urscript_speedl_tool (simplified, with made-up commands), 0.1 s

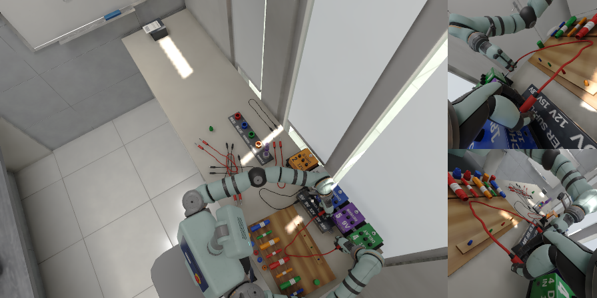R 404 1410 154, -2 100 -1, -50 0 86, 9, tips 13 29 104, 18 50 105, 3 50 105. L 361 1421 318, -3 100 0, -45 -1 89, 9, tips 20 -29 103, 18 -53 105, 4 -48 103. Base. Camera 1509, -8 90 42, 100 8 0

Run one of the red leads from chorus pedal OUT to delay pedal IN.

right: speedl(in_tool([0.000, 0.000, 0.000, 0.00, 0.00, 0.00]), a=5)
right: rq_move(255)
right: set_thumb([0.000, 0.000, 0.000])
right: set_index([0.000, 0.000, 0.000])
right: set_middle([0.000, 0.000, 0.000])
left: speedl(in_tool([0.094, -0.014, -0.020, 0.01, -0.03, -0.09]), a=5)
left: rq_move(191)
left: set_thumb([-0.012, 0.000, 0.003])
left: set_index([0.000, 0.000, 0.000])
left: set_middle([0.000, 0.000, 0.000])
set_base([0.000, 0.000, 0.00])
